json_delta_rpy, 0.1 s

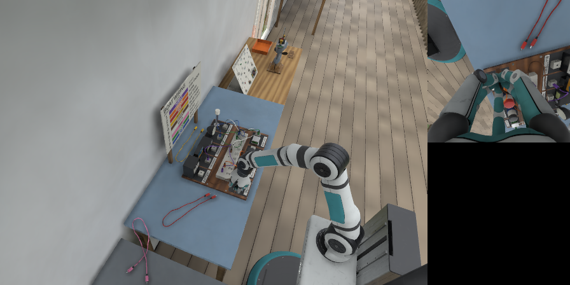R 538 -170 979, 10 1 -99, 39 -92 3, 0, tips 0 -7 144, 7 -3 144, 6 6 145, -5 7 144, -7 -2 144. Base. Camera 417 582 2196, 22 -62 -76, -93 -38 4

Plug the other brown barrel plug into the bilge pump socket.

{"arm": {"position": {"x": 0.3, "y": -18.1, "z": 0.2}, "rotation": {"roll": -0.5, "pitch": 0.1, "yaw": 5.2}, "grip": 0.23}}
